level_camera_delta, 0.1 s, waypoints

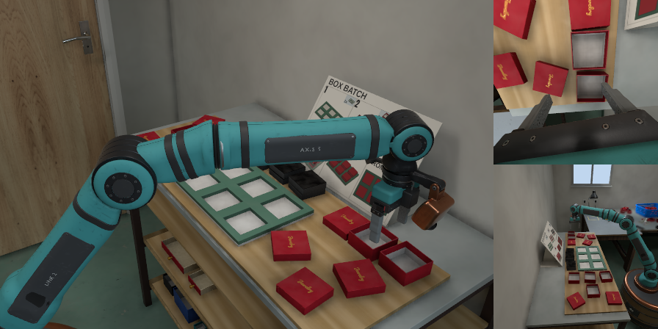R 311 647 841, 0 100 0, 75 0 66, 93. Camera 780, 0 50 86, 100 0 0

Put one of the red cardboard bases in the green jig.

R550549496501525500500
